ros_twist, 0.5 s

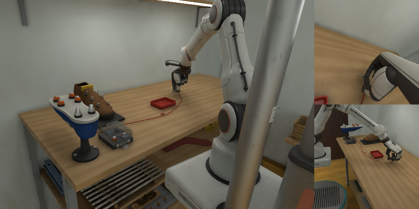R 704 -296 24, 0 0 -100, 89 -45 0, 0, tips 24 57 155, 27 75 157, 9 62 98, -14 58 87, -30 56 79. Base. Camera -251 546 445, 75 -55 -37, -58 -82 4

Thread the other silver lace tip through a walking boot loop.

twist: {linear: {x: -0.016, y: 0.025, z: 0.033}, angular: {x: 0.00, y: 0.00, z: 0.05}}
gripper: {position: 0.000}
thumb: {thumb_x: 0.000, thumb_y: 0.002, thumb_z: 0.000}
index: {index_x: 0.000, index_y: 0.000, index_z: 0.000}
middle: {middle_x: 0.000, middle_y: 0.000, middle_z: -0.002}
ring: {ring_x: -0.002, ring_y: 0.001, ring_z: -0.003}
little: {little_x: 0.000, little_y: 0.002, little_z: -0.003}
cmd_vel: {linear: {x: 0.000, y: 0.000}, angular: {z: 0.000}}
